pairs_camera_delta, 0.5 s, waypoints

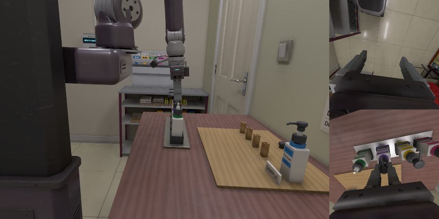R 52 -51 799, 6 97 25, 4 -26 97, 22. L -570 -233 962, -4 97 25, -100 -3 -2, 94. Base. Camera 310, 4 -97 -25

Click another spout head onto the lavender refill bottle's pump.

R: position x=+0 y=+2 z=+1 rotation rx=-0.3 ry=-0.2 rz=+0.6 grip=+15 | L: position x=+2 y=+0 z=+2 rotation rx=-0.1 ry=+0.0 rz=+0.1 | base forward=+0 left=+0 turn_left=+0.0
